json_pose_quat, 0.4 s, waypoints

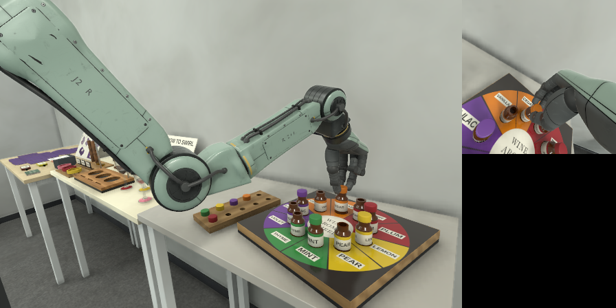R 719 172 110, 0 0 -100, 89 46 0, 17, tips 20 36 148, 31 71 150, 8 73 150, -14 52 67. Base. Camera 307 -401 384, 19 95 -24, 97 -22 -8
{"arm": {"position": [0.719, 0.172, 0.110], "rotation": [0.001, -0.521, -0.854, 0.002], "gripper": 0.017, "thumb": [0.020, 0.036, 0.148], "index": [0.031, 0.071, 0.150], "middle": [0.008, 0.073, 0.150], "ring": [-0.014, 0.052, 0.067]}, "base": [0.000, 0.000, 0.000]}

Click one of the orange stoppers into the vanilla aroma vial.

{"arm": {"position": [0.719, 0.172, 0.102], "rotation": [0.001, -0.520, -0.854, 0.000], "gripper": 0.020, "thumb": [0.020, 0.035, 0.148], "index": [0.031, 0.073, 0.150], "middle": [0.008, 0.075, 0.150]}}
